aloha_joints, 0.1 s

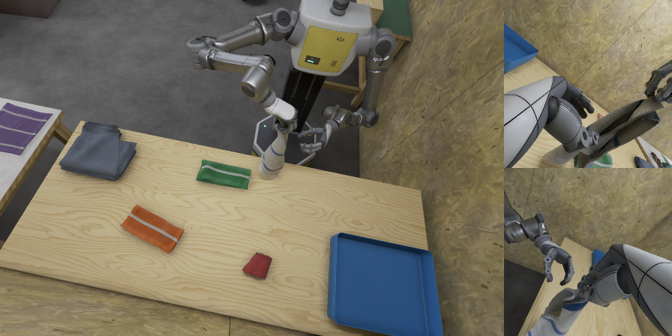R joints 65 66 -37 116 110 -66 -11, 579 -146 397, 0 18 -98, 24 95 17, 0, tips 17 44 135, 26 55 136, 6 56 135, -11 51 131. L joints 17 20 -44 127 -4 -45 114, 550 -51 273, 22 -96 -17, -97 -22 0, 32, tips 15 -26 133, 25 -75 136, 6 -74 135, -11 -75 131. Torso joints 771. Base. Camera 1136 -251 1150, -43 0 -90, -15 99 8
[0.301, 0.355, -0.775, 2.222, -0.078, -0.790, 1.997, 0.31, 0.015, -0.026, 0.133, 0.025, -0.075, 0.136, 0.006, -0.074, 0.135, -0.011, -0.075, 0.131, 1.139, 1.155, -0.654, 2.029, 1.914, -1.150, -0.198, 0.00, 0.017, 0.044, 0.135, 0.026, 0.055, 0.136, 0.006, 0.056, 0.135, -0.011, 0.051, 0.131, 0.771, 0.000, 0.000, 0.000]

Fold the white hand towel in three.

[0.271, 0.281, -0.794, 2.195, -0.162, -0.809, 1.991, 0.31, 0.015, -0.026, 0.133, 0.025, -0.075, 0.136, 0.006, -0.074, 0.135, -0.011, -0.074, 0.131, 1.139, 1.155, -0.654, 2.029, 1.914, -1.149, -0.197, 0.00, 0.024, 0.088, 0.107, 0.017, 0.027, 0.121, 0.005, 0.043, 0.128, -0.011, 0.052, 0.132, 0.771, 0.000, 0.000, 0.000]
